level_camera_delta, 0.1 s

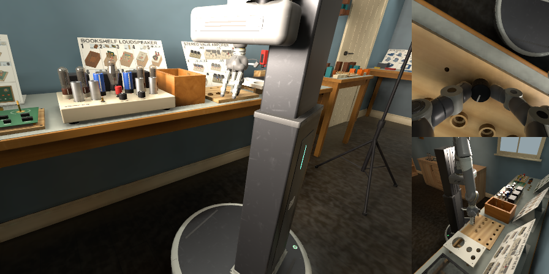R 163 226 1108, 0 100 0, -49 0 -87, 21, tips 0 -23 175, 30 99 175, 0 21 177, -30 99 174. Base. Camera 1086, 1 41 91, 100 -4 0

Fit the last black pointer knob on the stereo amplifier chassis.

R500486499500500500485t500526488i500497501m500461479r500495502 B500500500
